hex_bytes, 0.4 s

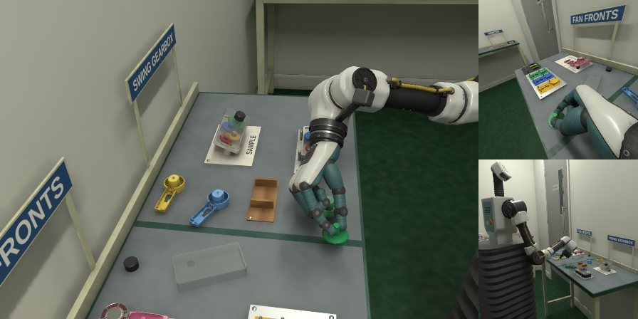R 132 517 511, 35 71 -61, -87 0 -50, 0, tips 15 37 124, 16 57 125, 6 44 63, -10 42 57, -22 41 52. Base. Camera 585, -3 60 80, 100 5 0

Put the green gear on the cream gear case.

5B25854EA70B7F48EEFFE80080080080080080080180E7FB7F48097F57FC80D7F5800800800
